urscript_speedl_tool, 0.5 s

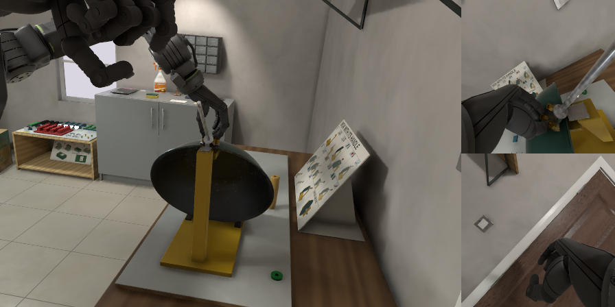R -61 29 264, 63 77 -10, 76 -64 -11, 11, tips 14 23 91, 14 56 92, 5 36 62, -8 34 55, -17 33 50. L -26 225 758, -1 100 0, -96 -1 -27, 13, tips 12 -26 105, 18 -52 106, 3 -52 105, -10 -52 102, -23 -54 91. Base. Camera 538, 3 33 94, 100 -8 0

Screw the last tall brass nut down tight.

speedl(in_tool([0.000, 0.000, 0.000, 0.00, 0.00, 0.00]), a=5) # right
rq_move(221) # right
set_thumb([0.000, 0.000, 0.000]) # right
set_index([0.000, 0.000, 0.000]) # right
set_middle([0.000, 0.000, 0.000]) # right
set_ring([0.000, 0.000, 0.000]) # right
set_little([0.000, 0.000, 0.000]) # right
speedl(in_tool([0.001, 0.002, 0.000, 0.00, 0.00, 0.00]), a=5) # left
rq_move(244) # left
set_thumb([0.002, -0.012, 0.000]) # left
set_index([0.000, 0.003, -0.002]) # left
set_middle([0.000, 0.009, 0.000]) # left
set_ring([0.000, 0.008, 0.000]) # left
set_little([0.000, 0.008, 0.000]) # left
set_base([0.000, 0.000, 0.000])
